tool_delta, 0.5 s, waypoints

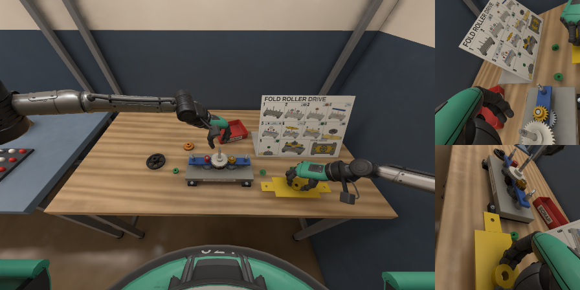R 313 535 263, 1 100 0, -81 1 58, 28, tips 15 24 125, 24 67 126, 7 68 125, -11 43 56, -22 42 51. L 4 408 376, -1 100 0, -77 -1 -63, 40, tips 15 -19 125, 24 -74 125, 6 -74 126, -10 -40 66, -21 -39 60. Base. Head 0 47. Camera 607, 0 75 66, 100 0 0

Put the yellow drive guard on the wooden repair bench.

R498489551500500500485t502518495i499490497m499491497r500500500l500500500 L503497500500500500499t500500500i500500500m500500500r500500500l500500500 B500500500 E500499
